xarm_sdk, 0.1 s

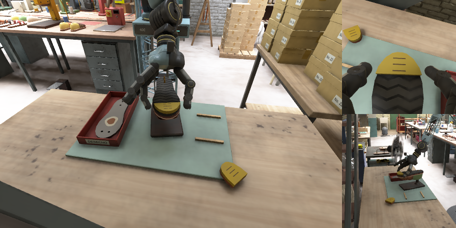R 870 169 163, 68 9 -73, 17 -99 4, 99, tips 0 -63 176, 30 119 162, 0 60 178, -30 120 160. Camera 1298 213 458, -78 -6 -62, -9 100 1
arm.set_servo_cartesian([869.7, 169.0, 162.6, 177.2, -42.9, 11.5])
arm.set_gripper_position(554)
arm.move_thumb(0.0, -62.9, 176.1)
arm.move_index(30.3, 119.0, 161.7)
arm.move_middle(0.0, 59.6, 178.0)
arm.move_ring(-30.3, 120.5, 160.0)

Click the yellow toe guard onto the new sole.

arm.set_servo_cartesian([869.8, 169.2, 167.4, 177.2, -42.9, 11.5])
arm.set_gripper_position(553)
arm.move_thumb(0.0, -62.4, 175.8)
arm.move_index(30.3, 124.6, 157.6)
arm.move_middle(0.0, 60.0, 178.0)
arm.move_ring(-30.3, 123.9, 157.6)
